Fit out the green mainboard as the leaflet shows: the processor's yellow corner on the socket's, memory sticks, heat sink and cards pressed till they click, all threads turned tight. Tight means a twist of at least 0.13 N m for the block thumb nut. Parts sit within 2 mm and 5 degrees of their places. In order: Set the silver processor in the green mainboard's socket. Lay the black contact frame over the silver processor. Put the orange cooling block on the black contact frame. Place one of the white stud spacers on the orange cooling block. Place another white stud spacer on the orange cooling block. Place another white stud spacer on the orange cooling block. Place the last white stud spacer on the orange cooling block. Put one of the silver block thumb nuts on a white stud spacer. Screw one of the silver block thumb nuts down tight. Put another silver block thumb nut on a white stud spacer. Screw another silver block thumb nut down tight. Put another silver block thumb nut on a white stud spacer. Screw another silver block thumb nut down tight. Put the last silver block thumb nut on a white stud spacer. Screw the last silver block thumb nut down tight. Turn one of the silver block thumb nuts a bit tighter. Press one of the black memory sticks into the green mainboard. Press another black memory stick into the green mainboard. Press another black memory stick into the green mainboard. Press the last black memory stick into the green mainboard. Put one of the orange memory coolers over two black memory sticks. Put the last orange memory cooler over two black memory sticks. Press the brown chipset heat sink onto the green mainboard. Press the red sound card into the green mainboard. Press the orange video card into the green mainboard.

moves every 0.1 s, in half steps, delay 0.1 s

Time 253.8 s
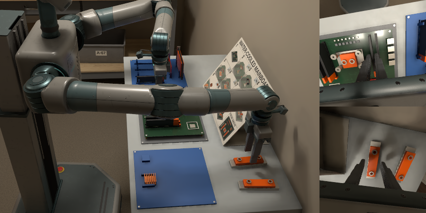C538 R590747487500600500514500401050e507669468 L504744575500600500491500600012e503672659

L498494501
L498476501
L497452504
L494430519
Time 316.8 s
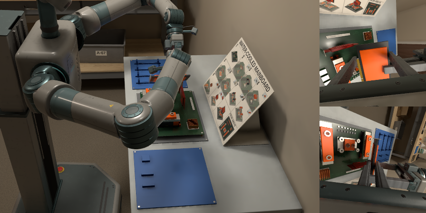C538 R514706557494570571493429570014e485662430 L523713561506571429507429430099e485669686

hold
hold
L497496499500500500518
hold
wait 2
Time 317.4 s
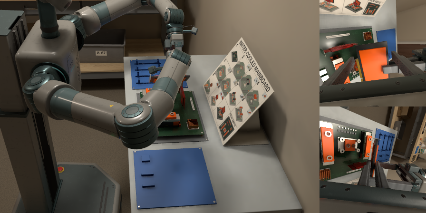C538 R514707556494570571493429570014e485662430 L523712561506571430507429430117e485669686

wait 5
L496500502
hold
hold
hold
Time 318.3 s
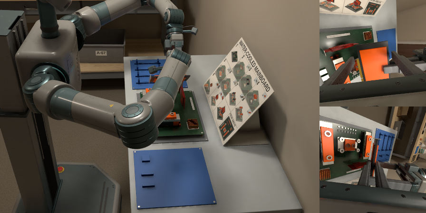C538 R514706557494570571493429570014e485662430 L522713561506571429507429430117e485669686

R497496499 L496480518
L493460539
L488446569504500500500
L479452591514500502500
L469476607529500503500e453466535
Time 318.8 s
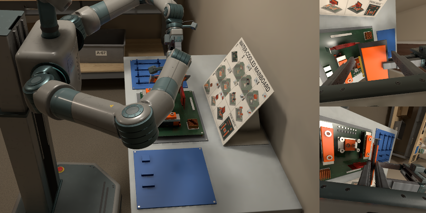C538 R514706556494570571493429570014e485662430 L522708567506571430507430429117e481668690

R501498502498504501500 L462502616540500504500e459460525
R520502508487526500500 L457522618549500504500e464460518
R541508515474552502500 L456528616552500505500e472464512
R554510522464574505500 L458526611549500504500e478472509
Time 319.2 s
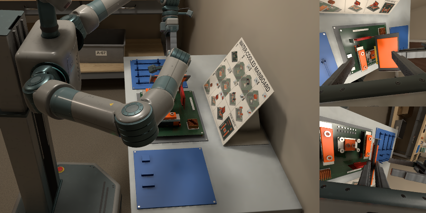C538 R515707557497572569497431572014e485659431 L516706586505584446509446417117e473662697

R559510524460582509500 L460522603545500504500e482474505
R561512523457588513500 L464522597543500505500e487478502
R568514524455600523500 L462524602546500506500e487482505
R571514525455610532500 L460522608547500505500e485482505
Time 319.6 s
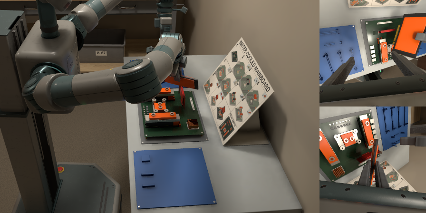C538 R525709561519587546536450579014e486635450 L510711605503596471510470405117e468657699

R566514529460614540500 L464518597542500503500
R558512531466612544500 L471512575533500503500
R547510530478600540500 L481506543521500503500
R536508527487582536500
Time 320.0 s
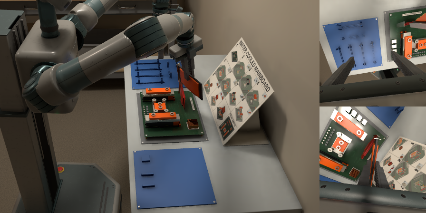C538 R537713566515598509587483545014e491624485 L504715622501600495510495401117e465655700

R522518516495552521500
R507536505498524510500
R498552501e514528515
R497558499e514528511
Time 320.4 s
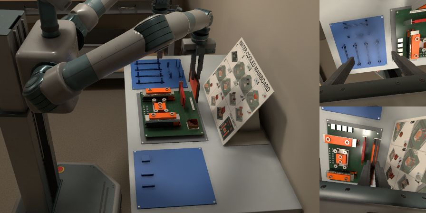C538 R542717570500600500600500510014e496630500 L503715624500600500510500401117e465654700

R497552499
R497540499
R498522496
hold
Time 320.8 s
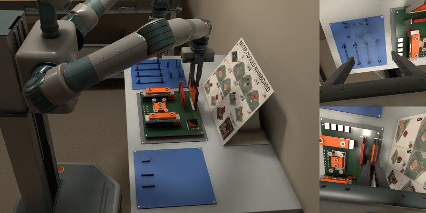C538 R542726570500600500600500510014e498634501 L503715625500600500510500401117e465655700

hold
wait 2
R497496499
hold
R496494497 L498498496
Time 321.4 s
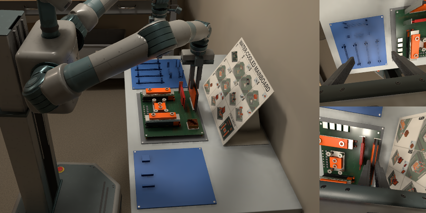C538 R542728570500600500600500510014e498635501 L503715624500600500510500401117e465655700

hold
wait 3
R497498499
R497502499
R497506499
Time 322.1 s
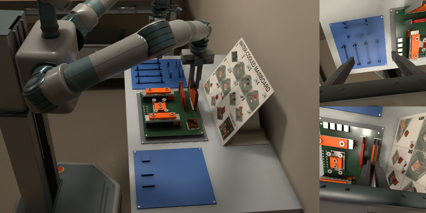C538 R542728570500600500600500510014e498635501 L503715624500600500510500401117e465655700

R498508496
R498508496
R496508497
R497506499
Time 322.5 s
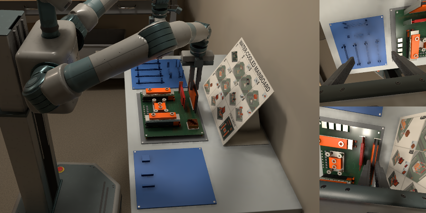C538 R542729570500600500600500510014e499636501 L503715624500600500510500401117e465655700

R497506499
hold
R496502497
hold
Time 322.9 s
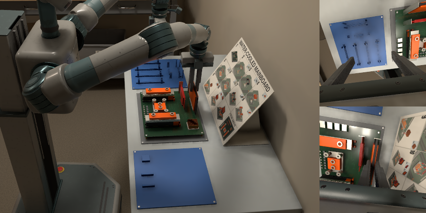C538 R542731570500600499600500510014e499636501 L503715624500600500510500401117e465655700

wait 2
R496510497
R496522497
R496532497
R496542497
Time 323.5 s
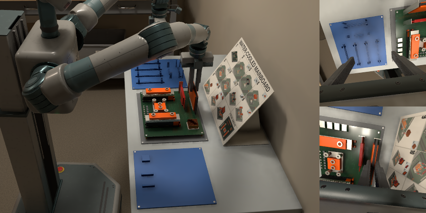C538 R542731570501600499600499510014e499636501 L503715624500600500510500401117e465655700

R496544497
hold
hold
hold
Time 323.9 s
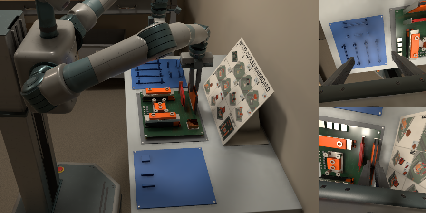C538 R542731570501600499600499510014e500637501 L502715624500600500510500401117e465655700

hold
R496520497
R496500497
R496496497
R496494497501500502512
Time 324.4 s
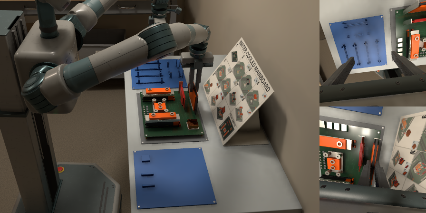C538 R542731570501600499600499510014e500637501 L503715624500600500510500401117e465655700

hold
hold
hold
R497494499
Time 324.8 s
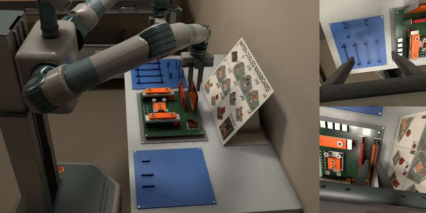C538 R542731570500600499600500510026e499637500 L503715624500600500510500401117e465655700

R497472499e495488503
R498444496e487476502
R495414491e479462495
R492400479500500500525e474458480
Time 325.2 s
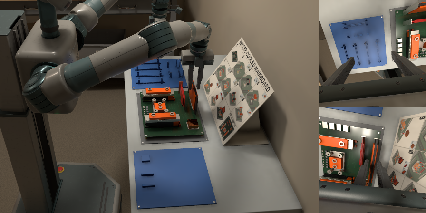C538 R542727570500600500600500510026e498634500 L503715624500600500510500401117e465654700

R480410443e473454446
R469432404e467456409
R457462367e465464377
R453482349e459474362
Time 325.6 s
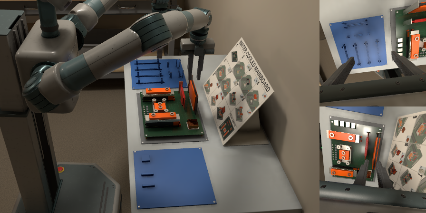C538 R539712562500600500600500510026e493626492 L503715625500600500510500401117e465654700

R450494344e455482357
R450498344e449490360
R450500344e443498361
R447500343e437506362
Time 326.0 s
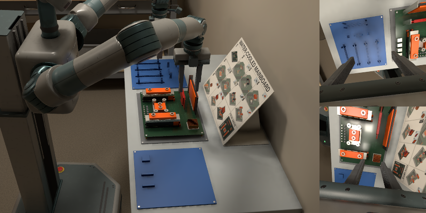C538 R531709535501600500600499510051e484621467 L503715624500600500510500401117e465655700

R448500340e432516362
R449500342e434542356
R451500346e432556362
R455506357e433558377
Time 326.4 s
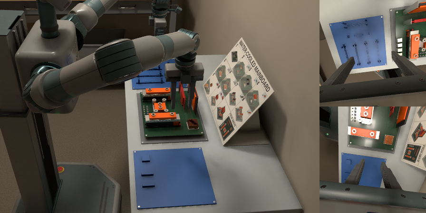C538 R523709508501600500600499510051e472623441 L503715624500600500510500401117e465655700

R466520394e455556411
R479534437e484556441
R491532473 L498500501
hold
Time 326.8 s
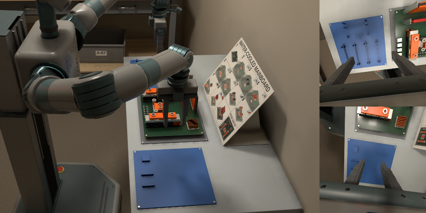C538 R516712488500600501600500510051e462633423 L503715624500600500510500401117e465655700

hold
R496498500500500500500
hold
hold
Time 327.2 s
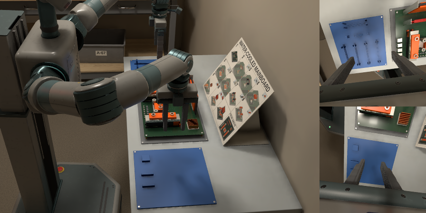C538 R516715487500600500600500510051e463636422 L503715624500600500510500401117e465655700

hold
hold
hold
hold
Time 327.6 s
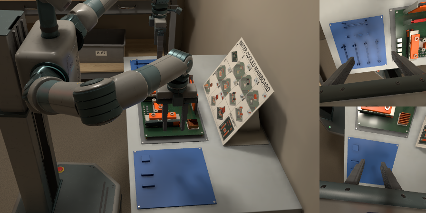C538 R516715487500600500600500510051e463636421 L503715624500600500510500401117e465655700

hold
hold
hold
hold
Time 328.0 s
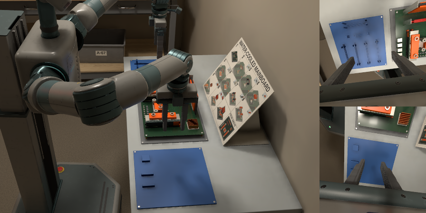C538 R516715487500600500600500510051e463636421 L503715624500600500510500401117e465655700

done
